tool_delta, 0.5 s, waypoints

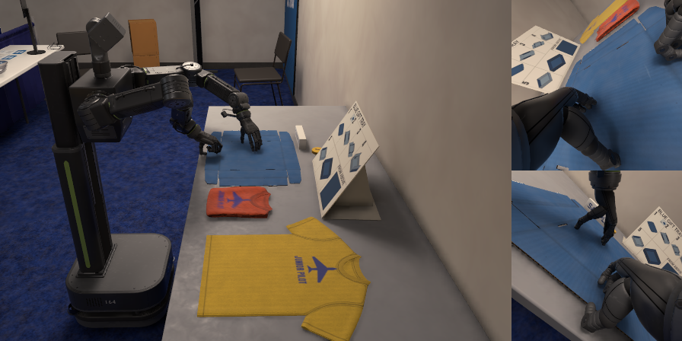R -181 804 1682, 11 99 0, 99 -11 4, 21, tips 14 15 91, 14 62 91, 5 37 62, -8 34 56, -18 33 50. L -28 796 1762, 2 100 -2, -53 3 85, 81, tips 13 9 102, 18 -89 104, 3 -90 105, -11 -90 102, -24 -88 86. Base. Camera 808, 0 46 89, 100 -1 0

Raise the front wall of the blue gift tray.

R500507489500500501485t501509497i500500500m500500500r500500500l500499500 L501503512497502500491t502497500m501514502 B500500500
